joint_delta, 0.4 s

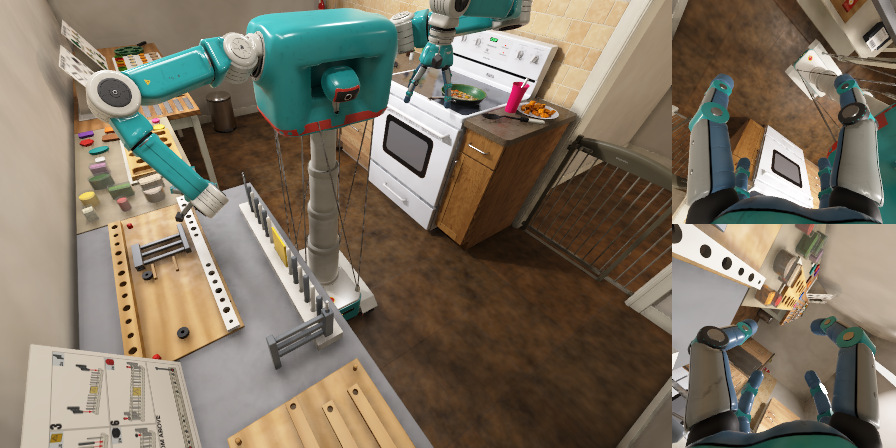R joints 44 85 -99 112 -78 99 39, 60 -491 180, -93 -13 -34, -36 19 91, 78, tips 0 -46 123, 46 0 123, 0 46 123, -45 0 123. L joints 97 57 -63 122 -67 96 -2, 330 151 446, 0 0 -100, 0 -100 0, 126, tips 0 73 123, 73 0 123, 0 -73 123, -73 0 123. Torso joints 665. Base. Camera 943 -498 764, -62 37 -69, 49 87 3

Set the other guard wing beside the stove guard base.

R482540515516383424218501t500500500i500500500m500500500r500500500
